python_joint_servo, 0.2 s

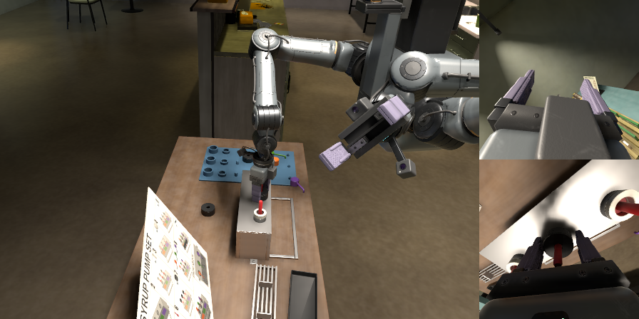R joints 100 12 -124 106 -57 2 37, 408 -53 922, 0 0 -100, -59 -81 0, 63. L joints 20 130 -5 130 -65 -62 115, 434 584 1490, 64 74 22, 55 -25 -80, 94. Torso joints 476. Base. Camera 671 1030 1748, -14 -84 -53, -99 15 3
right.servo_j([1.748, 0.210, -2.156, 1.843, -1.001, 0.029, 0.648])
right.gripper.move(0.063)
left.servo_j([0.351, 2.262, -0.085, 2.261, -1.133, -1.087, 2.015])
left.gripper.move(0.094)
torso.move(0.476)
base.move(0.000, 0.000, 0.000)

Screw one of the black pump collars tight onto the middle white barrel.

right.servo_j([1.789, 0.178, -2.217, 1.850, -0.936, 0.053, 0.240])
left.servo_j([0.348, 2.260, -0.086, 2.264, -1.138, -1.092, 2.021])
torso.move(0.478)
